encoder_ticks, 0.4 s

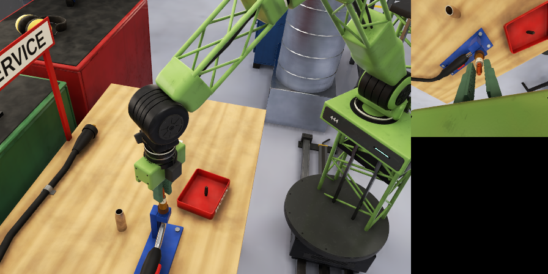R joints -2 41 86 0 53 -107, 943 31 168, 0 0 -100, -94 -33 0, 19. Torso joints 631. Camera 1187 523 841, -44 -61 -66, -83 56 4
2025,2515,3028,2047,2648,825,19,631

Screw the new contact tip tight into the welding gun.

2025,2515,3028,2047,2648,627,0,631
